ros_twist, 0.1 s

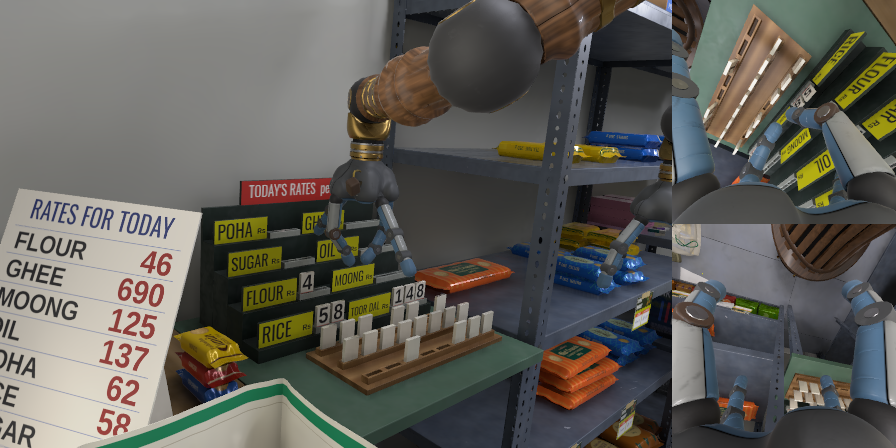R 399 79 181, 0 0 -100, 0 100 0, 195, tips 0 -110 179, 109 0 179, 0 109 179, -109 0 179. L 530 610 181, 1 0 -100, -36 93 0, 15, tips 0 17 178, 145 0 158, 0 -18 179, -146 0 158. Base. Camera -397 847 436, 96 -20 -20, -19 -98 7

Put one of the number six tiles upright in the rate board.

right_twist: {linear: {x: 0.000, y: 0.000, z: 0.000}, angular: {x: 0.00, y: 0.00, z: 0.00}}
right_gripper: {position: 0.195}
right_thumb: {thumb_x: 0.000, thumb_y: 0.000, thumb_z: 0.000}
right_index: {index_x: 0.000, index_y: 0.000, index_z: 0.000}
right_middle: {middle_x: 0.000, middle_y: 0.000, middle_z: 0.000}
right_ring: {ring_x: 0.000, ring_y: 0.000, ring_z: 0.000}
left_twist: {linear: {x: -0.059, y: -0.062, z: -0.048}, angular: {x: -0.01, y: 0.03, z: -1.62}}
left_gripper: {position: 0.015}
left_thumb: {thumb_x: 0.000, thumb_y: 0.000, thumb_z: 0.000}
left_index: {index_x: 0.000, index_y: 0.000, index_z: 0.000}
left_middle: {middle_x: 0.000, middle_y: 0.000, middle_z: 0.000}
left_ring: {ring_x: 0.000, ring_y: 0.000, ring_z: 0.000}
cmd_vel: {linear: {x: 0.000, y: 0.000}, angular: {z: 0.00}}
